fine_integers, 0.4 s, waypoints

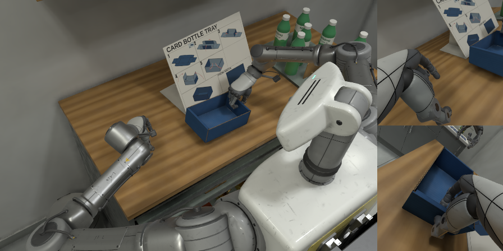R 617 -332 46, 0 11 -99, 2 99 11, 0, tips 18 38 122, 20 58 121, 7 49 67, -11 46 61. L 605 79 130, -8 -37 -92, -91 41 -9, 42, tips 12 -10 131, 16 -91 132, 6 -47 80, -11 -43 71. Base. Camera -124 428 1115, 54 -38 -75, -56 -83 1
61685,-33202,4573,314,31341,1687,0,1769,3831,12172,2050,5844,12115,680,4892,6675,-1083,4622,6070,60476,7949,13000,15227,-23980,4014,4228,1226,-1047,13126,1625,-9101,13249,644,-4689,7972,-1066,-4347,7089,0,0,0

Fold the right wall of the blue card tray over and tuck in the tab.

62064,-42638,4443,326,31407,1632,0,1970,5856,11334,2345,4306,11159,681,4837,6767,-1083,4632,6188,60030,8079,13354,18114,-20818,4809,4249,1222,-1074,13119,1662,-9054,13253,646,-4713,7899,-1065,-4346,6977,-4,2,-2
